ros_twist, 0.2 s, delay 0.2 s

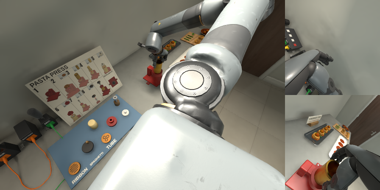R 347 -630 163, 0 0 -100, -9 -100 0, 62, tips 17 8 124, 27 86 125, 6 86 125, -13 40 66. L 475 281 495, 49 -87 4, -82 -45 36, 96, tips 17 13 122, 29 -106 123, 6 -107 125, -18 -107 121. Base. Head -56 55. Camera 90 -60 678, 32 -47 -82, -83 -56 0

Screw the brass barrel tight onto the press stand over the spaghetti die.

right_twist: {linear: {x: -0.001, y: 0.004, z: -0.002}, angular: {x: 0.00, y: -0.03, z: 1.49}}
right_gripper: {position: 0.062}
right_thumb: {thumb_x: 0.000, thumb_y: 0.000, thumb_z: 0.000}
right_index: {index_x: 0.000, index_y: 0.000, index_z: 0.000}
right_middle: {middle_x: 0.000, middle_y: 0.000, middle_z: 0.000}
right_ring: {ring_x: 0.000, ring_y: 0.000, ring_z: 0.000}
left_twist: {linear: {x: 0.000, y: 0.000, z: 0.000}, angular: {x: 0.00, y: 0.00, z: 0.00}}
left_gripper: {position: 0.096}
left_thumb: {thumb_x: 0.000, thumb_y: 0.000, thumb_z: 0.000}
left_index: {index_x: 0.000, index_y: 0.000, index_z: 0.000}
left_middle: {middle_x: 0.000, middle_y: 0.000, middle_z: 0.000}
left_ring: {ring_x: 0.000, ring_y: 0.000, ring_z: 0.000}
cmd_vel: {linear: {x: 0.000, y: 0.000}, angular: {z: 0.00}}
head: {pan: 0.00, tilt: 0.00}
